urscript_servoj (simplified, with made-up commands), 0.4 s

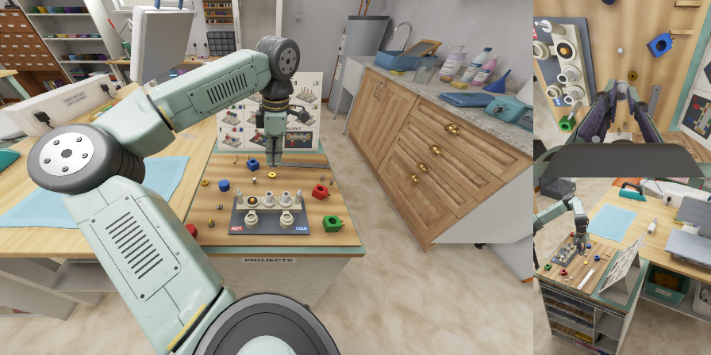R joints -55 113 69 103 63 103 34, 665 -21 121, 2 0 -100, 100 0 2, 17. Torso joints 559. Base. Head 0 43. Camera 239 0 434, 73 0 -68, 0 -100 0
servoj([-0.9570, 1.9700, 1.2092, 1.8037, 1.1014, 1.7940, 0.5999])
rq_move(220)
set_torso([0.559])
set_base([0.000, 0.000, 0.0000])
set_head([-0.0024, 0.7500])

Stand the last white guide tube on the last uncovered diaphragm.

servoj([-1.2106, 1.9118, 1.0708, 2.0672, 1.0217, 1.8127, 0.5610])
rq_move(253)
set_head([-0.0035, 0.7497])
